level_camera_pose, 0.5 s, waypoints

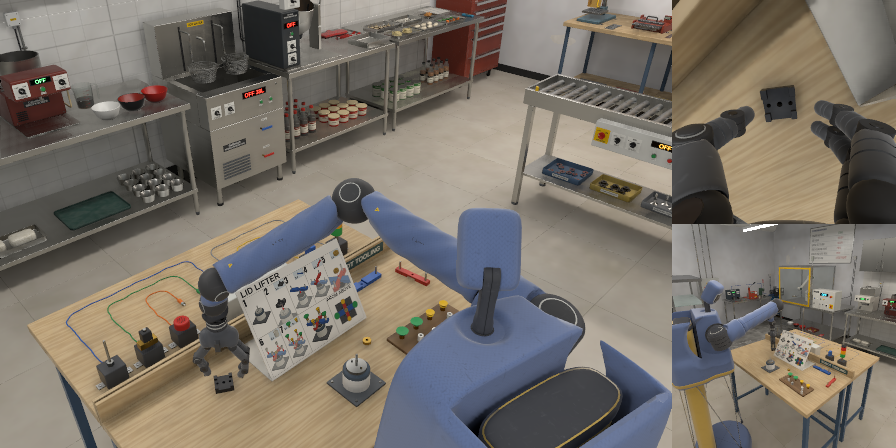R -344 1302 1251, 0 100 2, 100 0 7, 78, tips 0 -51 176, 15 49 178, -15 49 178. Base. Camera 1372, 0 53 85, 100 1 0
R414825563500600502600500507078t500500500i500500500m500500500 B500500500

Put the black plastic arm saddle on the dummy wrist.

R412828563505600501597495526078
